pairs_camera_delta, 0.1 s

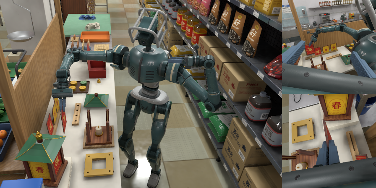R -453 91 1439, 5 99 -14, -99 3 -12, 3. L 172 -195 1415, -98 -9 19, 21 -23 95, 110. Base. Camera 1154, 4 -84 -55

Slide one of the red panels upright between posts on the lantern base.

R: position x=+36 y=-38 z=-5 rotation rx=+0.2 ry=-0.1 rz=-0.2 grip=-3 | L: position x=+0 y=+0 z=+0 | base forward=+0 left=+0 turn_left=+0.0
